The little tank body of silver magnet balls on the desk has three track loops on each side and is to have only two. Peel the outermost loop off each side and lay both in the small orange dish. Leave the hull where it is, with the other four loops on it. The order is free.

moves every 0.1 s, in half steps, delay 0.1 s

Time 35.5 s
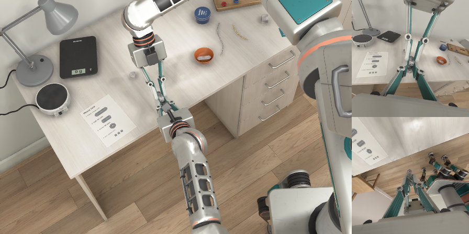C560 R471799443515590460591503542015e539717492 L473804438466542584593501538015e517773301

R500498500496480509500
R500500500496480509500
R500500503496478509500
R502500501496470512500
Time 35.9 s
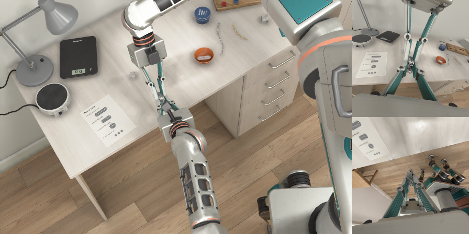C560 R471798442515590460586508551015e539718492 L473804438466543584593501537015e517773301

R502500501494460518500
R502500501491448523500e505518506
R502500501488434531500
R500500500485422534500e500512503
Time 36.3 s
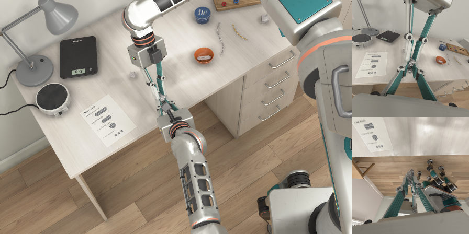C560 R471798442515590460572518568015e540719493 L473804438467542584593500537015e517773301

R500500500486416537500
R500500500487418535500e497494498
R500498500488430531500
R500496500490444525500
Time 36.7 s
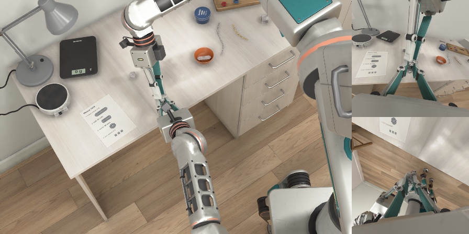C560 R471799443515590460528535589015e540721493 L473805438466543584593500537015e517773301

R500498500494460518500
R499498502496474512500
hold
hold
